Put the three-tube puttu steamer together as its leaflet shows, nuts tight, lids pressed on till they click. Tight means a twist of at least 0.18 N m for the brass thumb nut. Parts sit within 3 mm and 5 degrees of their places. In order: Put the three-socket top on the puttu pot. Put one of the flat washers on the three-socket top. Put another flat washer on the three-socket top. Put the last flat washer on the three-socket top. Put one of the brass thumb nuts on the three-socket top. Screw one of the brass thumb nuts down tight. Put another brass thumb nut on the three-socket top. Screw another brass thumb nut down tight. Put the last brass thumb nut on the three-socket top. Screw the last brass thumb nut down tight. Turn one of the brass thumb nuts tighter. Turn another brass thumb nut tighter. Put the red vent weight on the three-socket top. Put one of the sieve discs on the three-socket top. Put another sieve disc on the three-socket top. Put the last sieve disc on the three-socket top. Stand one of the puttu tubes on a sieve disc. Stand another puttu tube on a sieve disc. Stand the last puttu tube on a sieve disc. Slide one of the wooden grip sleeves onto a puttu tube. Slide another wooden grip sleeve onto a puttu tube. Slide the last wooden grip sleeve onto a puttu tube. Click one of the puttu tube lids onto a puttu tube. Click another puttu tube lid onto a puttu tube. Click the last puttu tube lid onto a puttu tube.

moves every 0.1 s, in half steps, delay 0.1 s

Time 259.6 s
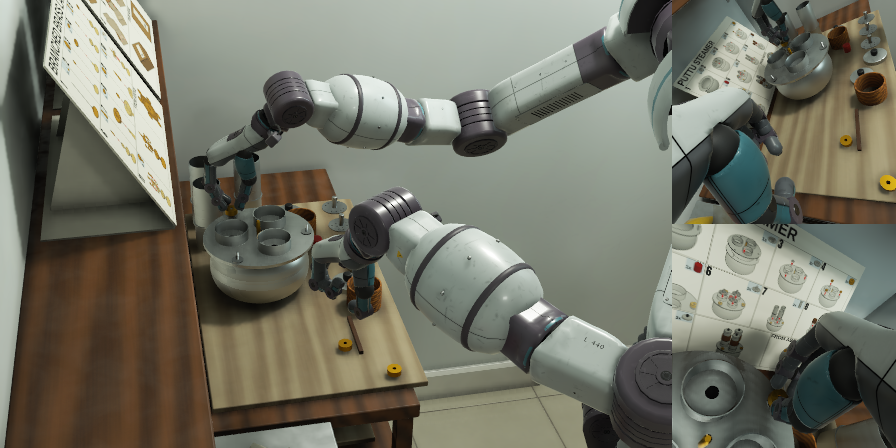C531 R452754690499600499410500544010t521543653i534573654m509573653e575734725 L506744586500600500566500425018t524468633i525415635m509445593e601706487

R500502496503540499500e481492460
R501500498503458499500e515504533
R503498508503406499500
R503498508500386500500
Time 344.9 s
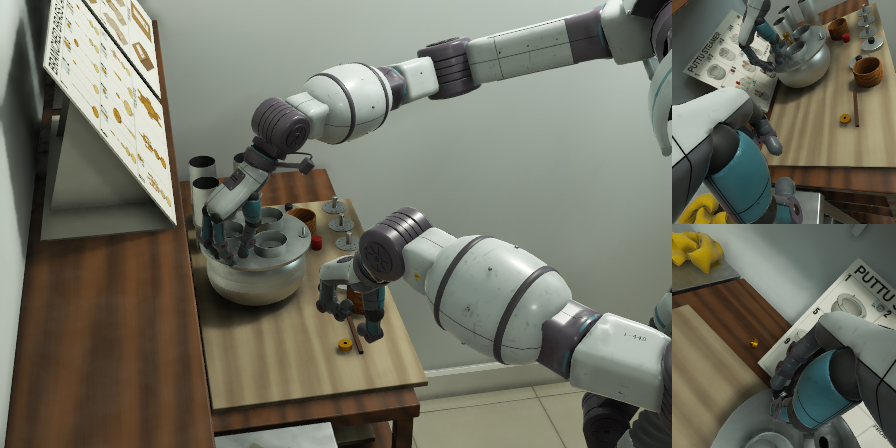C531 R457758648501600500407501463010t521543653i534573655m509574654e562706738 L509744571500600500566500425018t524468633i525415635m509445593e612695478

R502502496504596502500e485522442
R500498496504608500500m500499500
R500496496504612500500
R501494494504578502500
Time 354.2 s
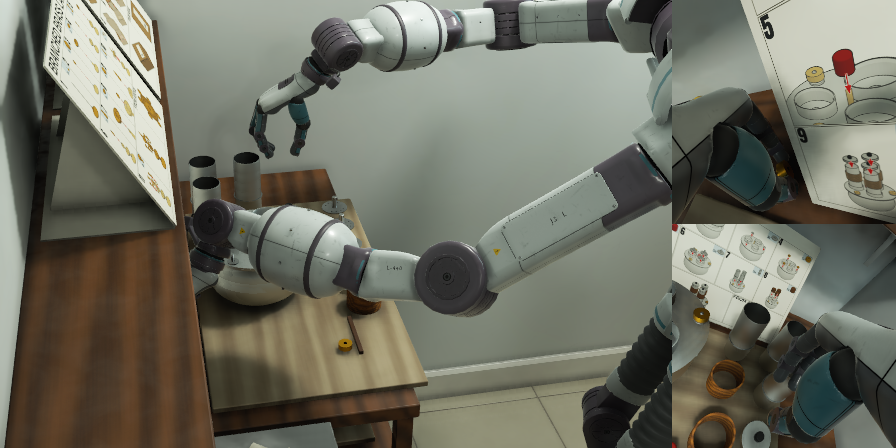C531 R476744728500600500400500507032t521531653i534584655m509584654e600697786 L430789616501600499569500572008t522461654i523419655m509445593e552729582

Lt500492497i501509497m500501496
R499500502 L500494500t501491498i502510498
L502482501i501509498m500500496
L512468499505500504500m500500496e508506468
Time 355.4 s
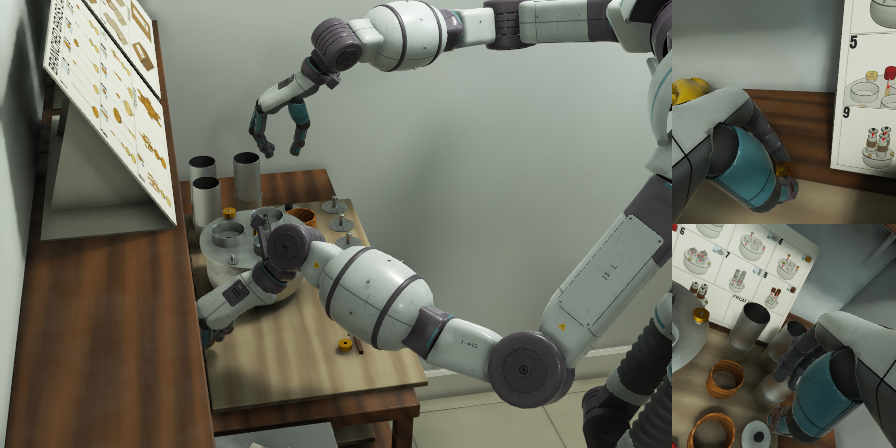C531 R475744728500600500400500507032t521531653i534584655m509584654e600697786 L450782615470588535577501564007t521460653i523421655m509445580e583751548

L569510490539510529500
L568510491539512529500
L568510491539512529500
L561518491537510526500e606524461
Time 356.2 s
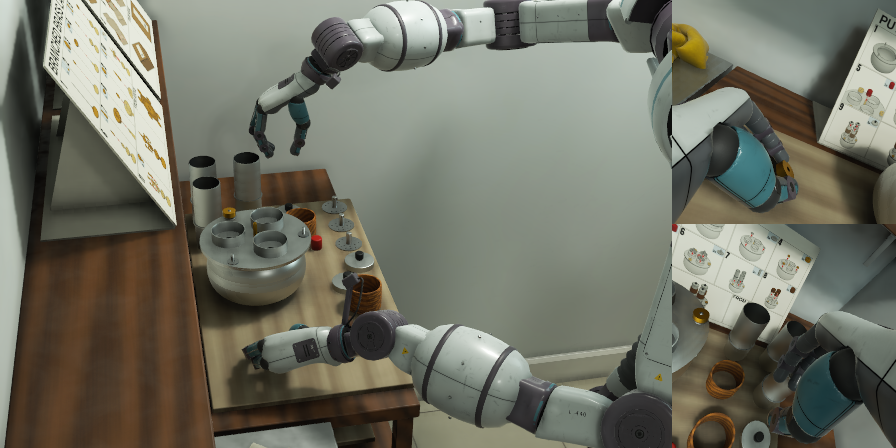C531 R475744728500600500400500507032t521531653i534584655m509584654e600697786 L471787613454553571584500555007t521460653i523421655m509445579e620761533

hold
hold
L500502500
hold
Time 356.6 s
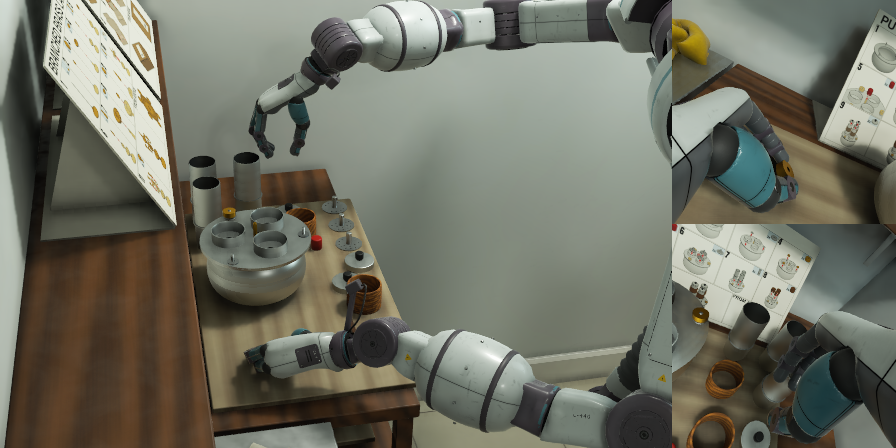C531 R475744728500600500400500507032t521531653i534584655m509584654e600697786 L472788613453553571584500555007t522460653i523421655m509445579e620762533

hold
hold
Lt500496499i500504499
Lt499500500i500501500
Lt500501500i500499500
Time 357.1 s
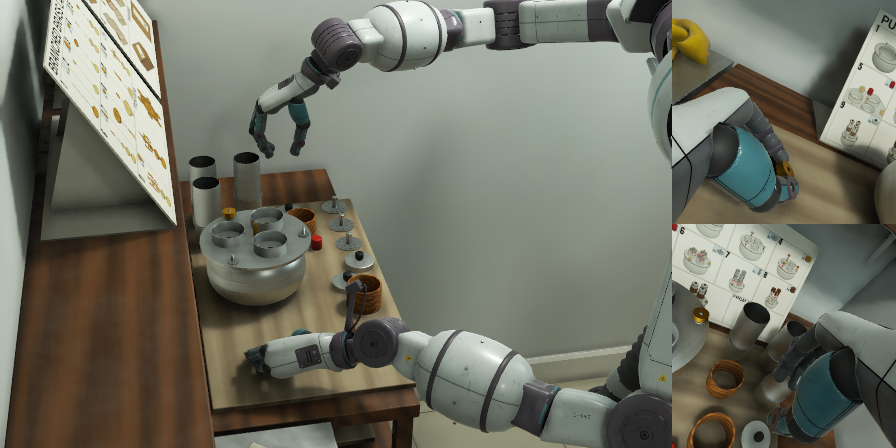C531 R475744728500600500400500507032t521531653i534584655m509584654e600697786 L472788613453553571584500555007t522460653i523420655m509445579e620762533

hold
Lt500501500i500499500
Lt500502500
Lt499506500i499496500m500500501
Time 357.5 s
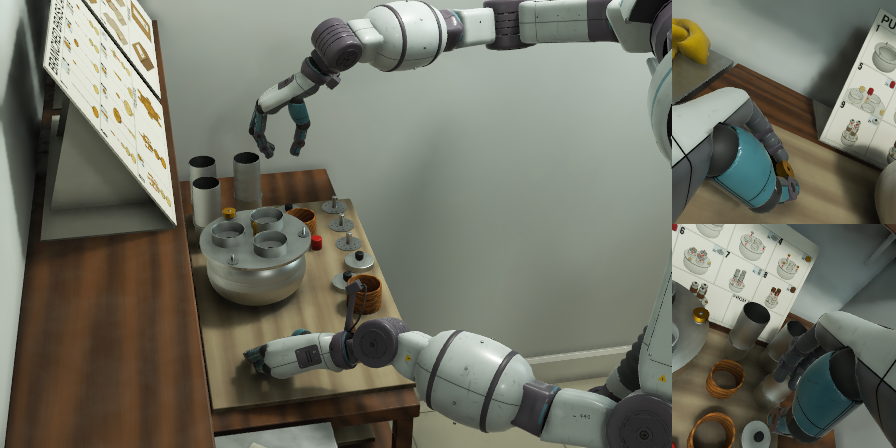C531 R475744728500600500400500507032t521531653i534584655m509584654e600697786 L472788613453553571584500555009t523461653i523418655m509445579e620762533

Lt499513500i499491500m500501506
Lt498514500i499493500m500500507
Lt499512500i500497500m500500508
Lt498507500i500501500m500500507
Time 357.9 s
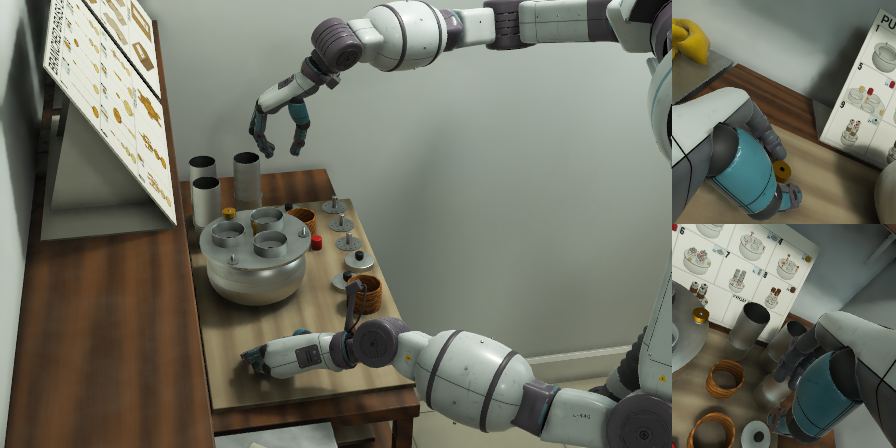C531 R475744728500600500400500507032t521531653i534584655m509584654e600697786 L472788613453553571584500555025t522474653i522410655m509445586e620762533

Lm500500505
L504496495t498501500
L511486485t498500500m499500502
L516470474t499498500
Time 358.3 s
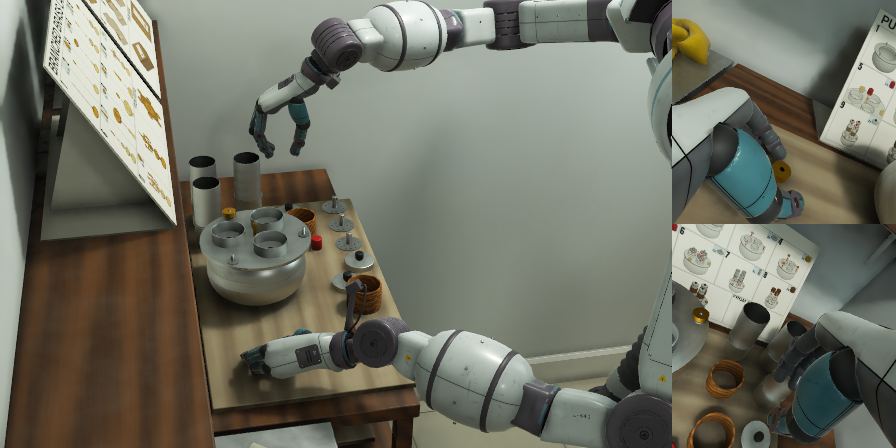C531 R475744728500600500400500507032t521531653i534584655m509584654e600697786 L472787613453553571584500555029t521478653i522411655m509445592e621761532

L519454467498500499500t501496500m500500501
L516452474490500493500t501496500
L508460486477500483500t501497500e457460454
L500472500467502476500e433456465
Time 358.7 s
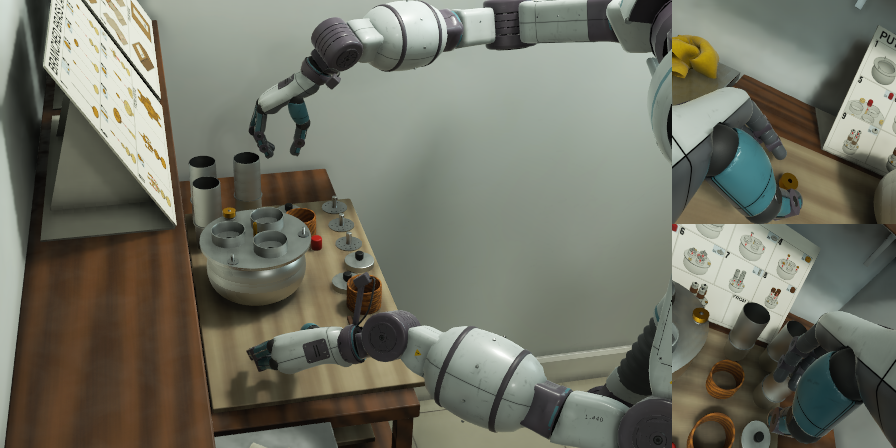C531 R476744728500600500400500507032t521531653i534584655m509584654e600697786 L476779607455557568583500555025t521474653i522411655m509446593e619756524

L497478503461502474500t500499500e421458479
L496478505461502474500t500499500e420466497
L497478503461500474500e418470506
L498478505460500473500
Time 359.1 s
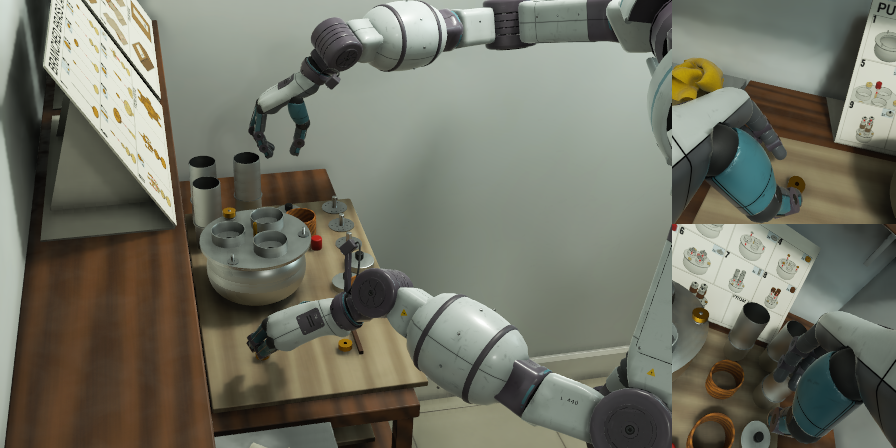C531 R475744728500600500400500507032t521531653i534584655m509584654e600697786 L476776607466579551584500555024t521473653i522411655m509446593e605749522

L497478507460500473500
L494478508460502473500
L494480508461502474500
L495482506468500479500
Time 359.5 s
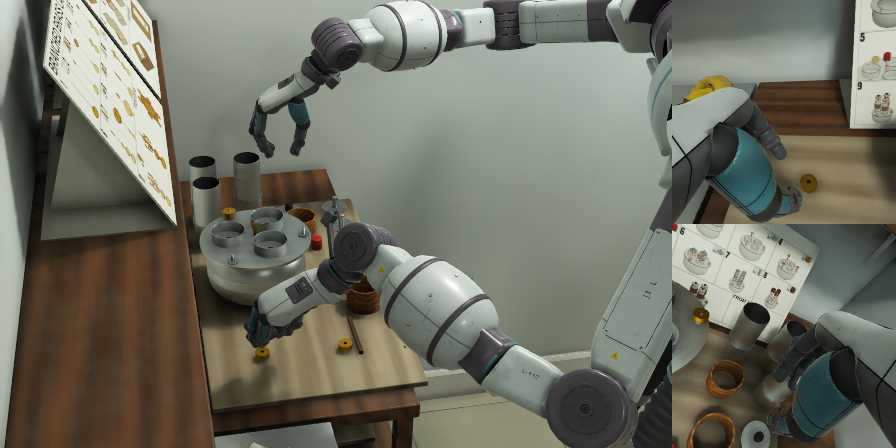C531 R475744728500600500400500507032t521531653i534584655m509584654e600697786 L476772606482594527584500555023t521472653i522411655m509446593e589745528

L498490504482500487500
hold
hold
hold
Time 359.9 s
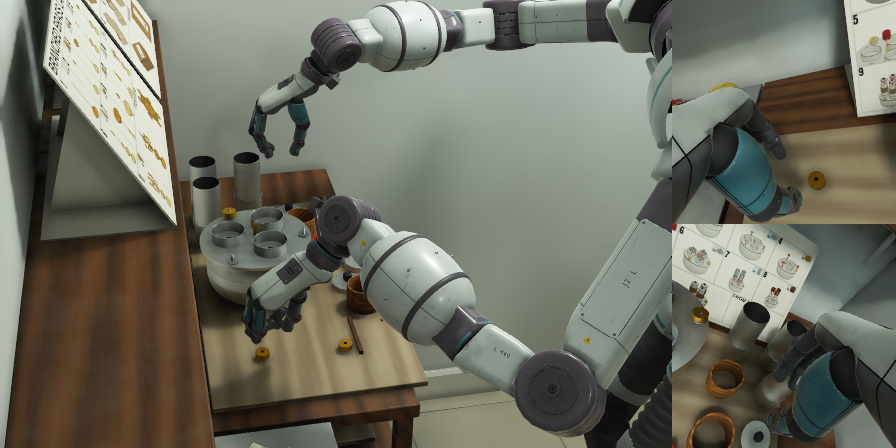C531 R475744728500600500400500507032t521531653i534584655m509584654e600697786 L476771607489598517584500555023t521472653i522411655m509446593e584743531

hold
Lt500504501i501494501m499500505
Lt500517502i500481502m498494527
Lt500529501i507469501m498466552
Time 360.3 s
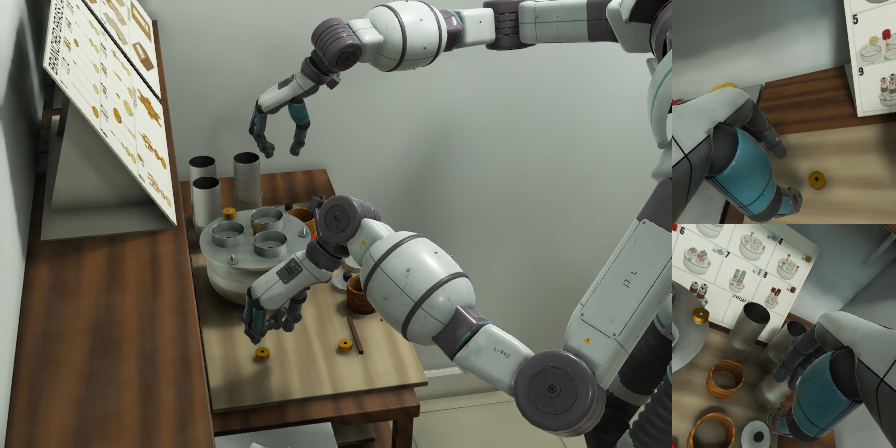C531 R475744728500600500400500507032t521531653i534584655m509584654e600697786 L476771607489598517584500555034t521478655i523403656m507446603e584743531

Lt500532498i507472498m501438551
Lt500525497i508481497m502439530
Li506491497m501459508
Lm501480501
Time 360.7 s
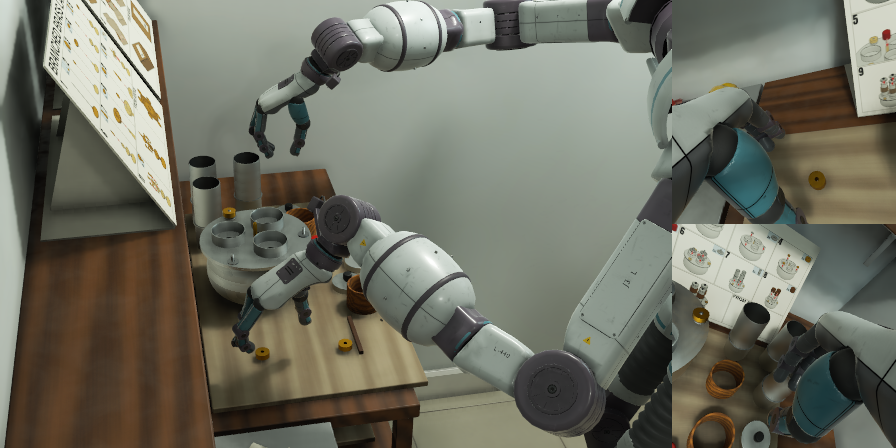C531 R475744728500600500400500507032t521531653i534584655m509584654e600697786 L476771607489598517584500555115t521513652i532375655m509378655e584743531

hold
Lt500499500i501498499m500502499
L497504501498504499500t500495501i500502499m500508499
L497506503498510499500t500492501i500504499m500511499
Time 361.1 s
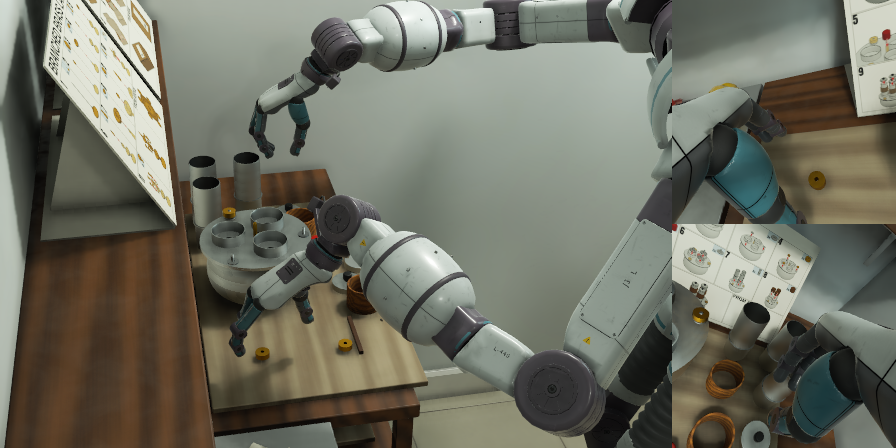C531 R475744728500600500400500507032t521531653i534584655m509584654e600697786 L476771607489598516584500554115t521512652i534377656m509375654e584743531

L496506505498512499500t500490501i500507499m500511500
L496506505497514497500t500490500i500508499m500511500
L496506505497514497500t500490500i500510500m500511501
L497506503496514498500t500490500i500510500m500510500e494488489
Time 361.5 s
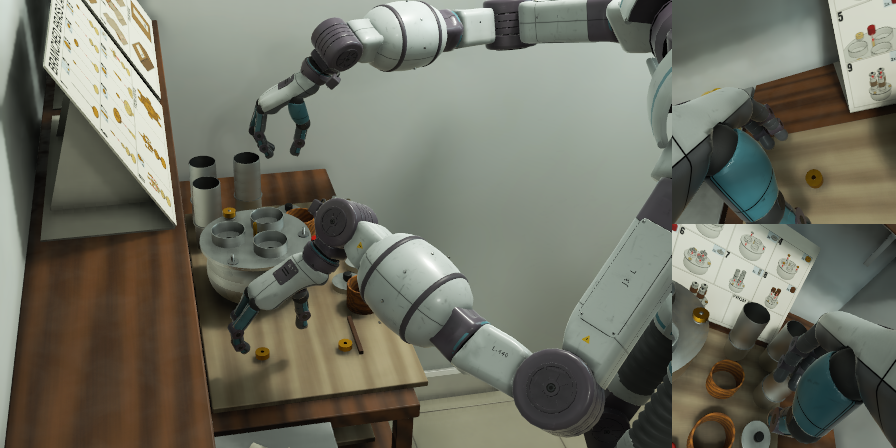C531 R475744728500600500400500507032t521531653i534584655m509584654e600697786 L475772607492599515589500546089t521498653i533388655m509389654e583742530

L498506504498512499500t500490500i500510500m500510500
L496506505498512499500t500489500i500510500m500511500
L497506503498514499500t500489500i500511500m500511500
L496506505496514498500t500489500i500511500m500511500
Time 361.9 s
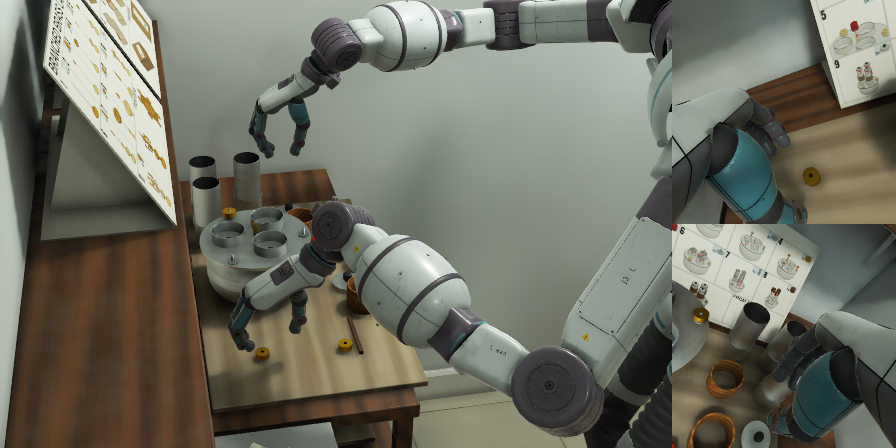C531 R475744728500600500400500507032t521531653i534584655m509584654e600697786 L474774608494599514593500537063t521485653i533401655m509403654e582740528

L497506503496512498500t500490500i500511500m500511500
L496506505498512499500t500490500i500511500m500505500
L498508505498514499500t500491500i500505500m500505500
L498506505496514498500t500501500i500501500m500501500
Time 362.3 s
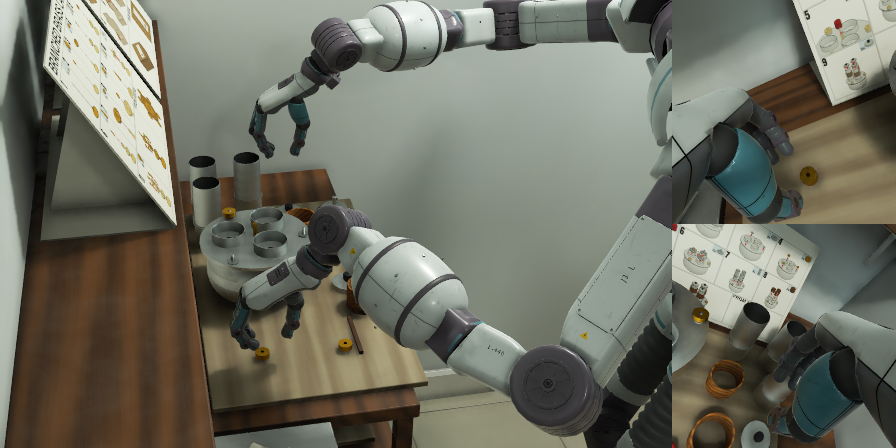C531 R475744728500600500400500507032t521531653i534584655m509584654e600697786 L474775609497599512596500529039t521473653i533414655m509413654e582739527

L496506505496514500500t500498499i500503499m500505499
L497506503497512501500t500499500i500502500m500501500
L497506503498512499500t500496500m500501500
L497506503496512498500t500496500
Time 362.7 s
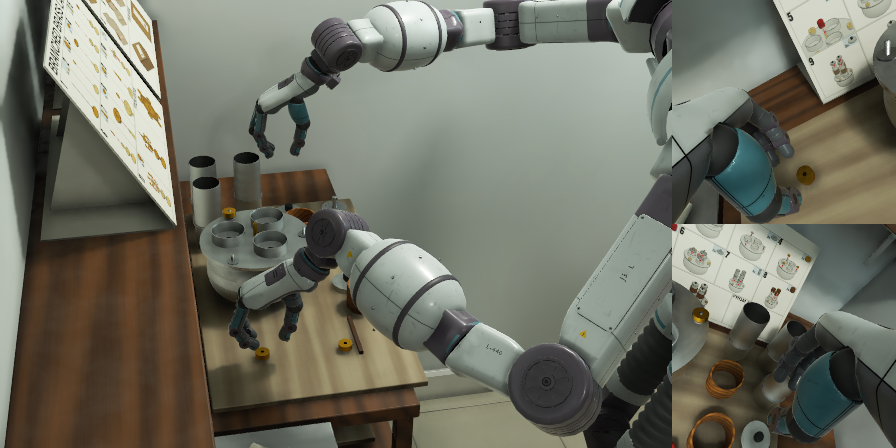C531 R475744728500600500400500507032t521531653i534584655m509584654e600697786 L473776610498600509598500520035t521471653i533416655m509416654e581738527

L496506505496514498500t500498500i500501500m500501500
L498508505496514498500i501500500m501500500
L496506505497514501500t500499500i500501500
L497506503497512501500i500499500m500499500
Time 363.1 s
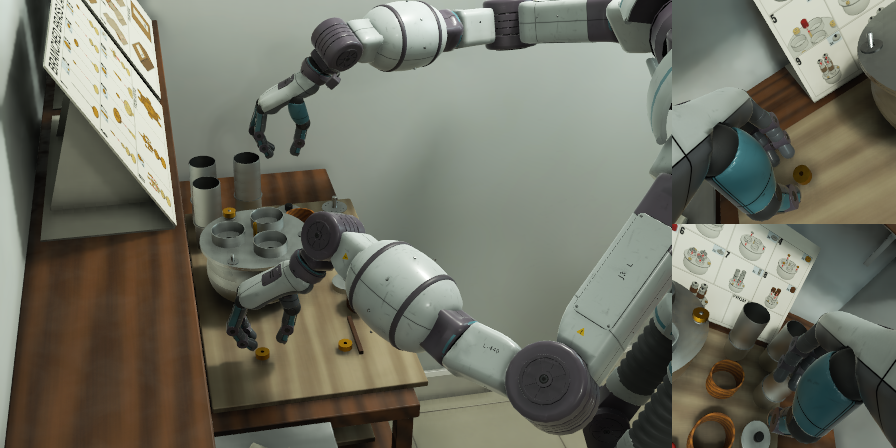C531 R475744728500600500400500507032t521531653i534584655m509584654e600697786 L473777611499600507599500510033t522469653i534416655m510416654e580736526

L497506503497512501500i500499500
L498506504496514498500
L498506504496514498500e494486495
L496506505497512501500i500501500
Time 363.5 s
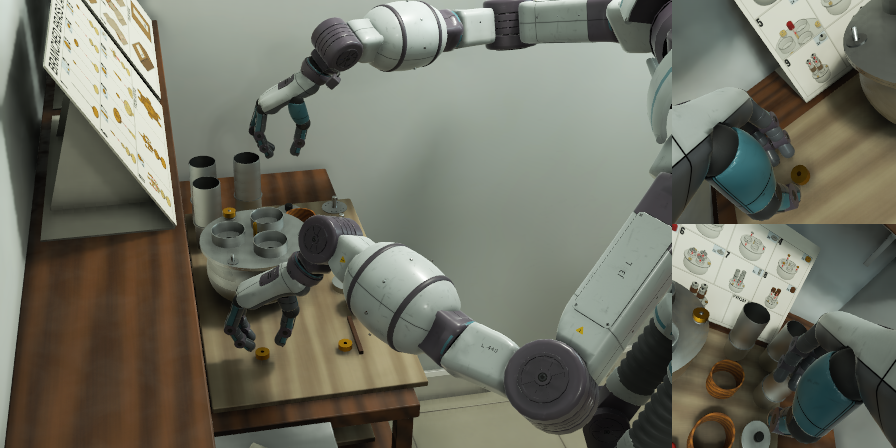C531 R475744728500600500400500507032t521531653i534584655m509584654e600697786 L472779611500600504600500501033t522469653i534415655m509415654e579735526

L496504505497512501500
L498508505498514499500
L498506505498514499500
L497506503497512501500
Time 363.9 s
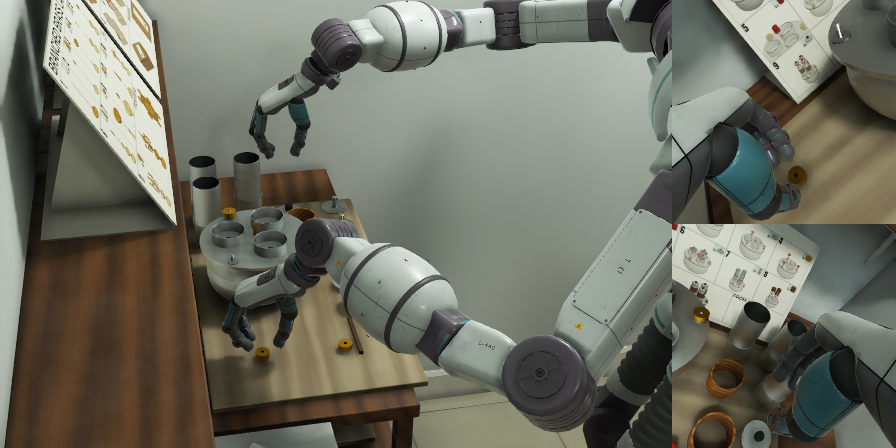C531 R475744728500600500400500507032t521531653i534584655m509584654e600697786 L471780612500600502600500492032t522469653i534416655m509415654e578733525

L498506504497510501500
L498504504497508501500
L498502504498506499500
L499502502500504500500
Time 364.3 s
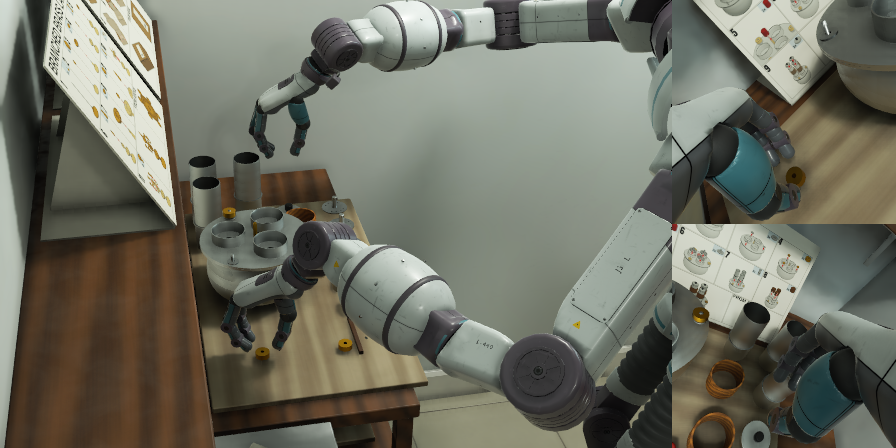C531 R475744728500600500400500507032t521531653i534584655m509584654e600697786 L471781613500600500599500486032t522469653i534416655m509415654e577733525

hold
L500500500500502500500
hold
hold
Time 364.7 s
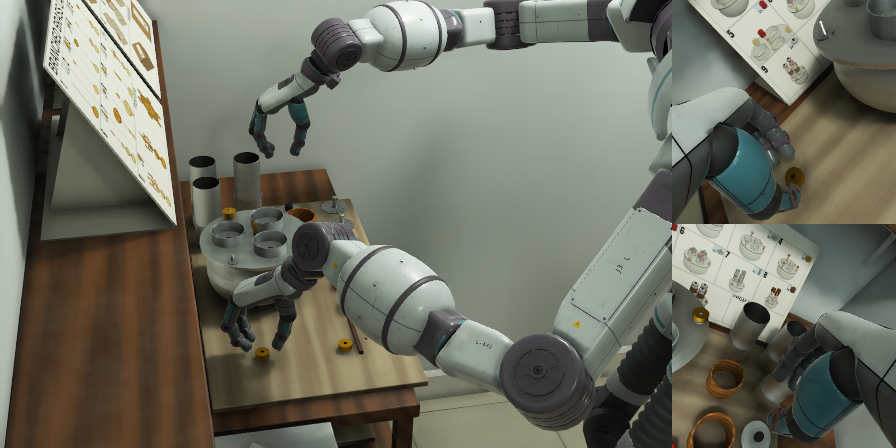C531 R475744728500600500400500507032t521531653i534584655m509584654e600697786 L471781613500600500599500484032t522469653i534416655m509415654e577732525

hold
L502514501
L502526501
L502532501
L500526500
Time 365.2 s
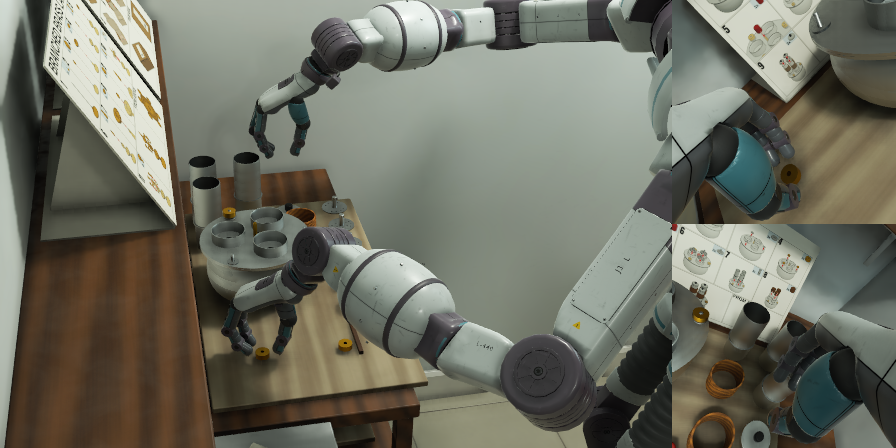C531 R475744728500600500400500507032t521531653i534584655m509584654e600697786 L471785613500600500599500485032t522469653i534416655m509415654e578734526

hold
L502506501
hold
L500502500
hold
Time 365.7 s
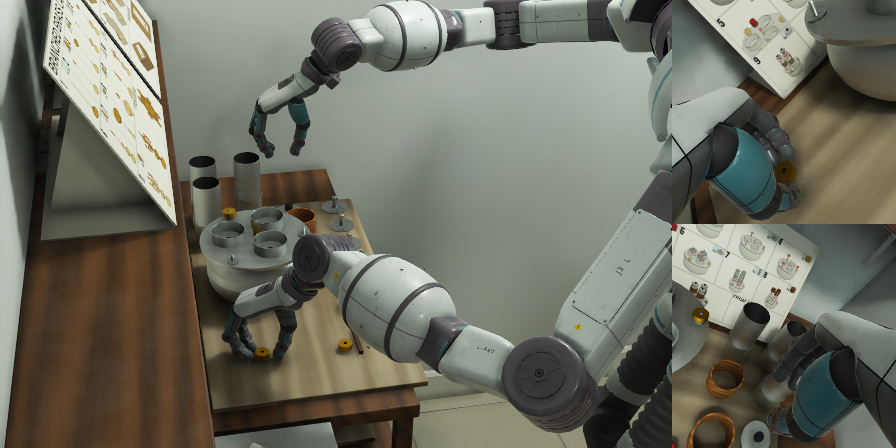C531 R475744728500600500400500507032t521531653i534584655m509584654e600697786 L471787613500600500599500485032t522469653i534416655m509415654e579735526

Lt500497500i500504500m500503500
Lt500496500i500505500m500504500
Lt500496500i500506500m500504500
Lt500496500i500506500m500505500
Li500506500m500504500
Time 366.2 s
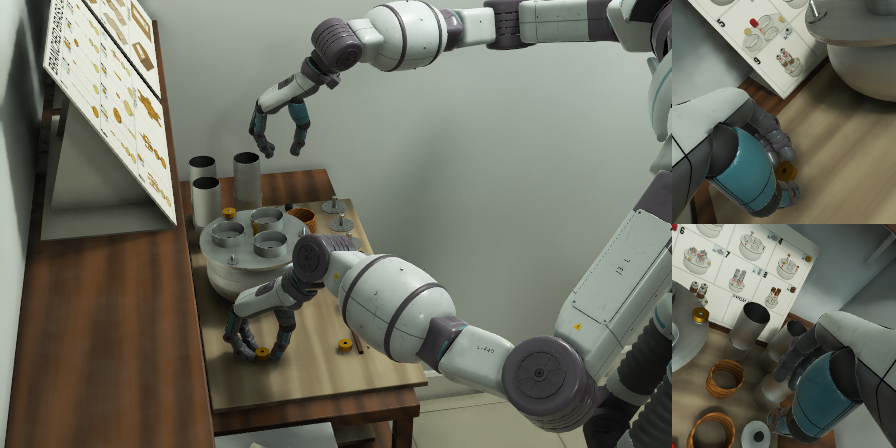C531 R475744728500600500400500507032t521531653i534584655m509584654e600697786 L471787613500600500599500485023t522464653i534422655m509420654e579735526

Lt500497500i500506499m500505500
Lt499501500i500502499m500505500
Lm500501500
Lt500497499i499502499
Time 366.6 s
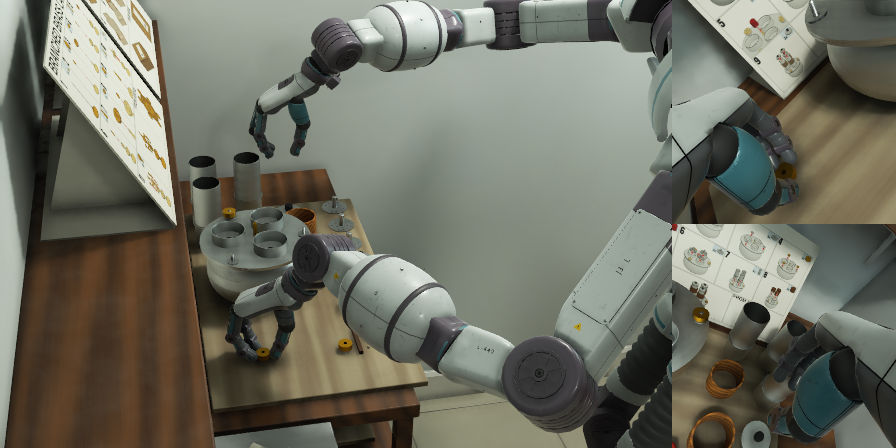C531 R475744728500600500400500507032t521531653i534584655m509584654e600697786 L471787613500600500599500485018t522464653i534425654m509425655e579735526

Lt500493499i499504500m500501499
Lt501490498i499505499m500503498
hold
L500494500i499506499m500504499
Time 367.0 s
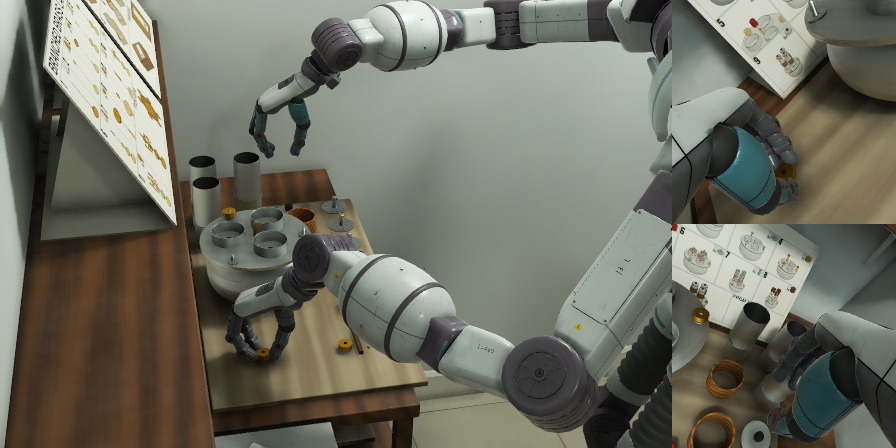C531 R475744728500600500400500507032t521531653i534584655m509584654e600697786 L471787613500600500599500485016t522462653i534426655m509424654e579735526

L499480502
L496460505500498500500
L492442512500494500500i499505498e479484503
L489432524500486500500e469486519
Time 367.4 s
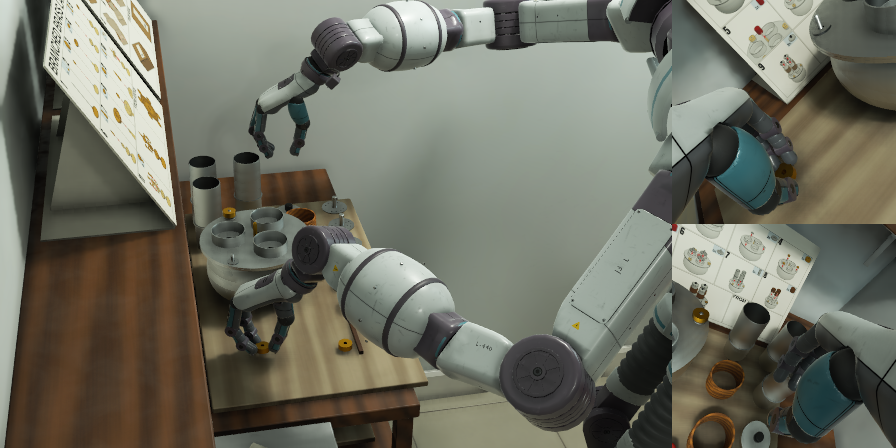C531 R475744728500600500400500507032t521531653i534584655m509584654e600697786 L471780614500600500599500486016t522462653i534427655m509425654e577733526

L483422538500472500500e457494546
L477420555498460499500e445500576
L471422568498454499500
L467428577498452499500
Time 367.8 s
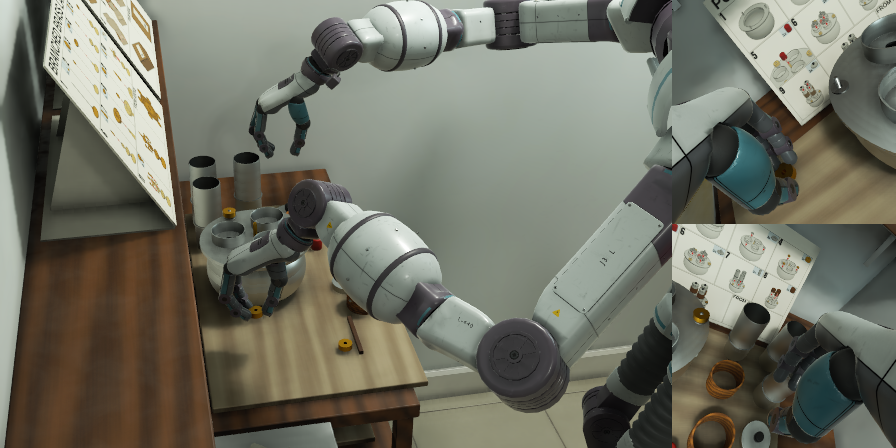C531 R475744728500600500400500507032t521531653i534584655m509584654e600697786 L467765624500600501599500510016t522462653i534427655m509425654e567732539

L465432581497452501500
L465440581497454501500
L467450577497458501500
L471462568497464501500e454472605
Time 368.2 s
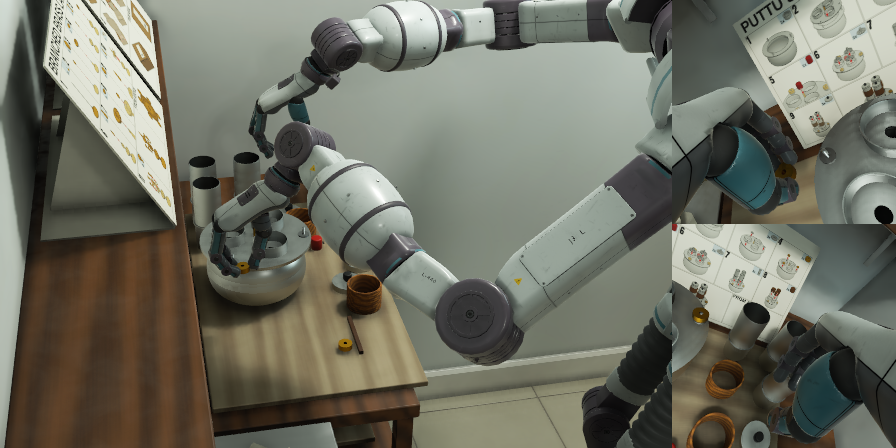C531 R475744728500600500400500507032t521531653i534584655m509584654e600697786 L460753639500600501591500541016t522462653i534427655m509425654e555730563

L475480559497474501500e466474584
L481496542497486501500
L490512522
L498514505500498500500
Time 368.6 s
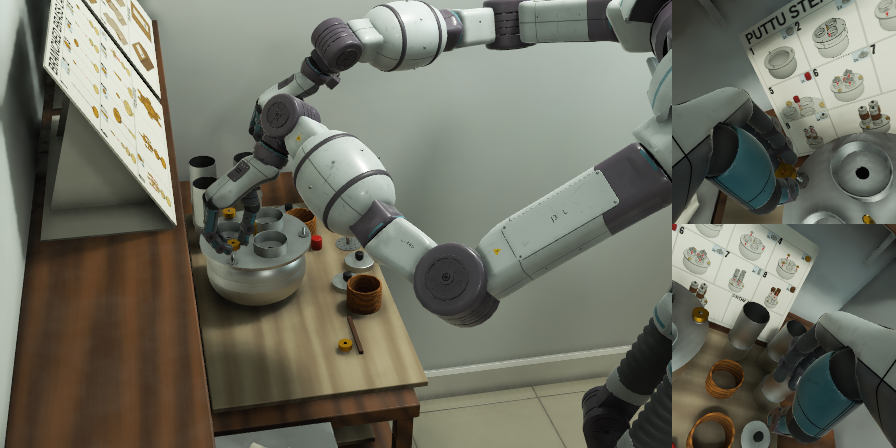C531 R475744728500600500400500507032t521531653i534584655m509584654e600697786 L456751648500600500586500552016t522462653i534427655m509425654e551726576

hold
L500502500
hold
hold
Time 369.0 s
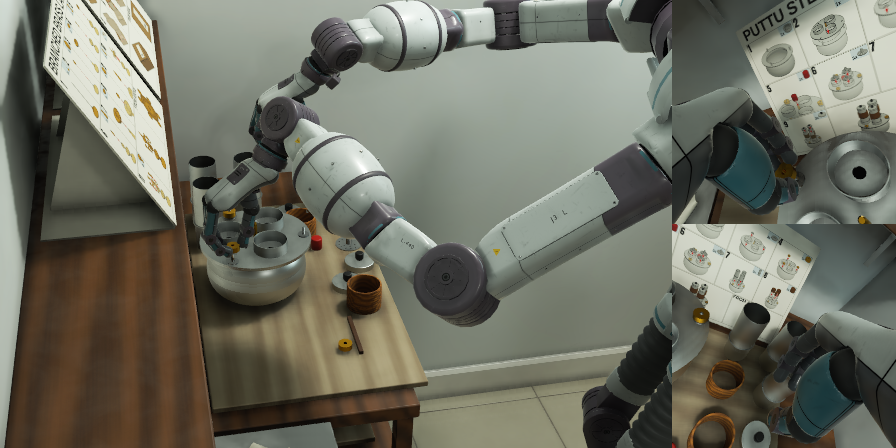C531 R475744728500600500400500507032t521531653i534584655m509584654e600697786 L456752648500600500585500552016t522462653i534427655m509425654e551727576

L498506499
L496512500
L498516499
L500512500
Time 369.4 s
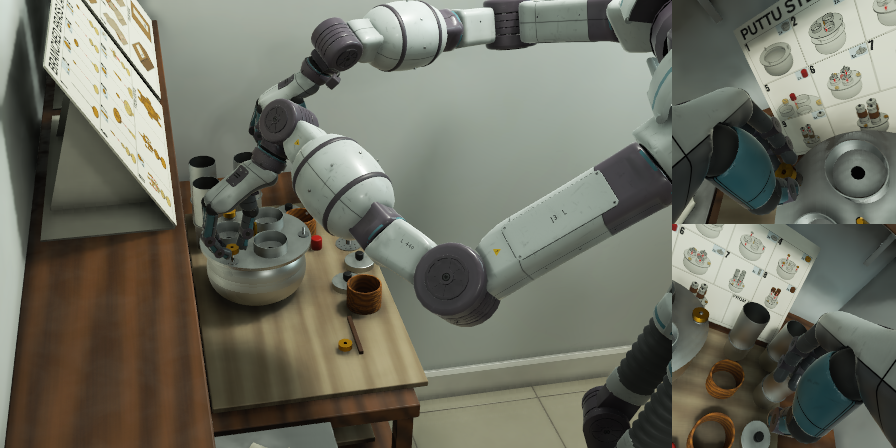C531 R475744728500600500400500507032t521531653i534584655m509584654e600697786 L455754648500600500585500552016t522462653i534427655m509425654e551727576

L500506500
hold
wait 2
L500508500
L500516500500508500500
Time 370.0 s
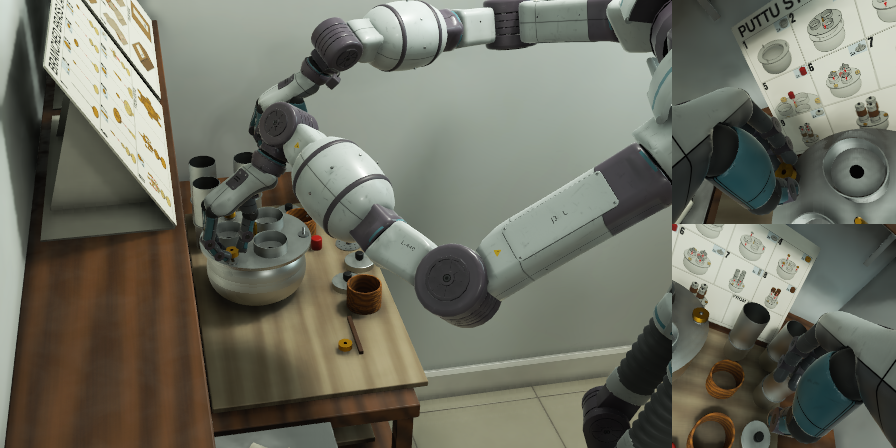C531 R475744728500600500400500507032t521531653i534584655m509584654e600697786 L455755648500600500585500552016t522462653i534427655m509425654e552728576

L502516501500544500500
L502506501500582500500e511496408
L503504497502606501500
L502504496503610499500
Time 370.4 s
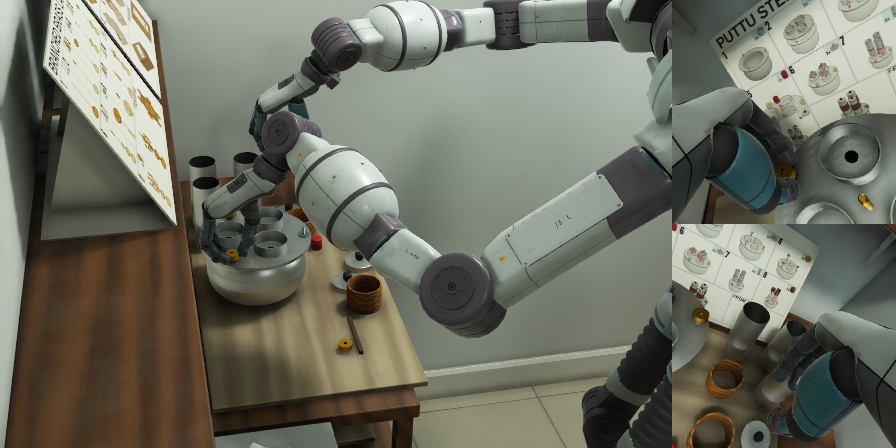C531 R476744728500600500400500507032t521531653i534584655m509584654e600697786 L456756648500600499598500518015t522461653i534427655m509425654e553727563

L502504496503606499500
L501504498503600499500
L501504498503594497500
L501502498503590497500
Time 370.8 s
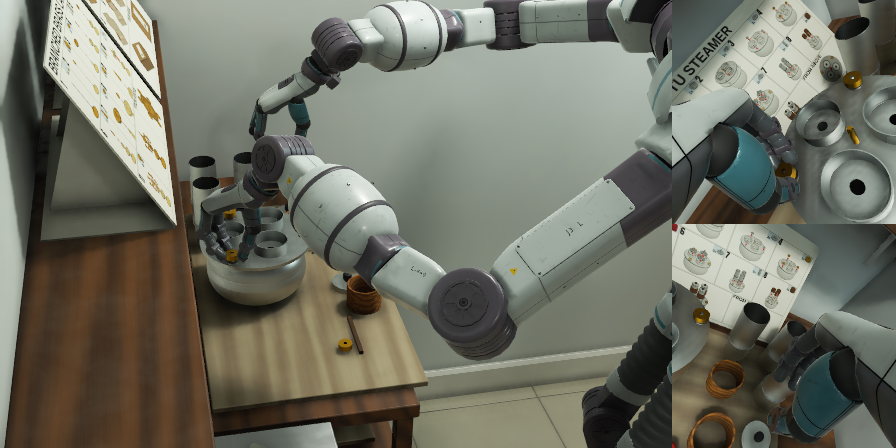C531 R475744728500600500400500507032t521531653i534584655m509584654e600697786 L456757648499600498586500448015t522461653i534426655m509425654e553721550

L501504498503588497500e479460488
L501504498503586497500
L501504498503586497500
L501502498503568497500
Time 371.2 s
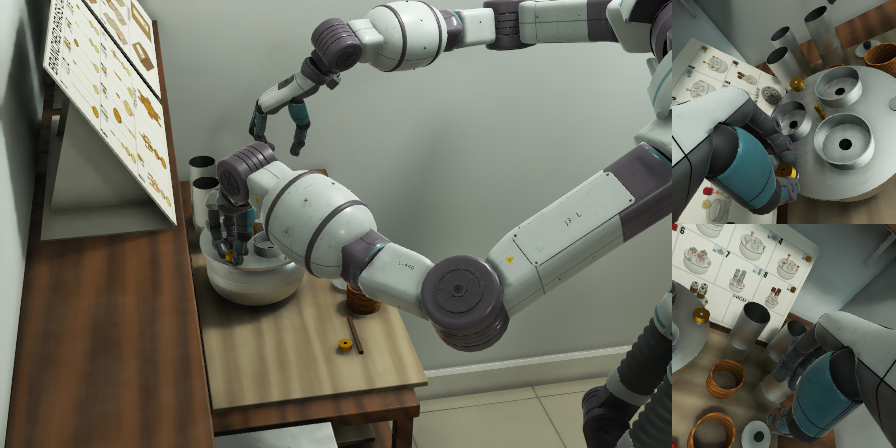C531 R475744728500600500400500507032t521531653i534584655m509584654e600697786 L456757648499600499541500409015t522461653i534426655m509424654e548714551

L501502498501536498500
hold
hold
hold
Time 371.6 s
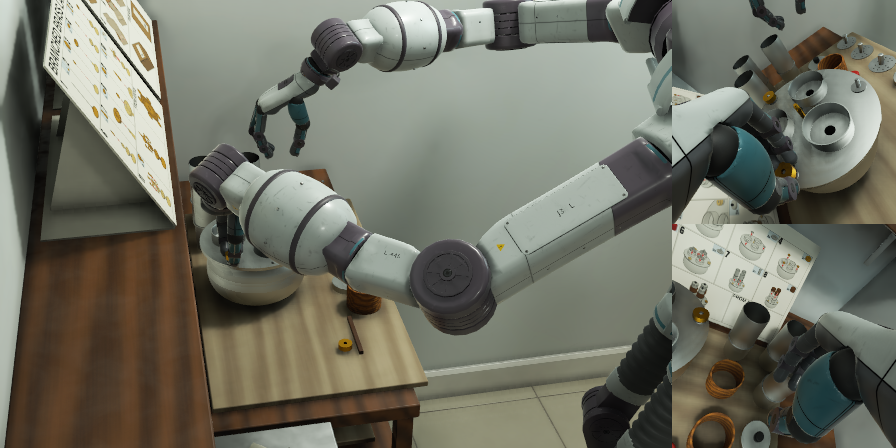C531 R475744728500600500400500507032t521531653i534584655m509584654e600697786 L456756648499600500519500402015t522461653i534426655m509425654e546713554

Lt499494499i500503499
Lt500498500i500501500m500501500
L503498499500496500500t500501500i500499500m500499500e499494493
L501492498500488500500
